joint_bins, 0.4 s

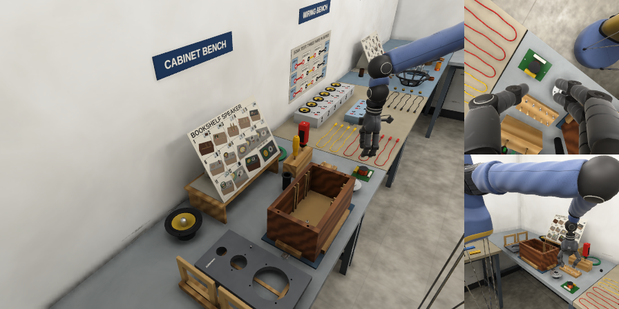R joints 117 92 -139 125 -72 -13 11, 428 -581 158, 0 0 -100, -34 94 0, 48, tips 0 -36 177, 15 34 178, -15 34 178. Torso joints 891. Base. Camera 437 629 890, 40 -73 -56, -90 -44 -6

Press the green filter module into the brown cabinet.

125 127 96 105 165 121 95 81 128 128 128 128 128 128 128 128 128 128 128 128 128
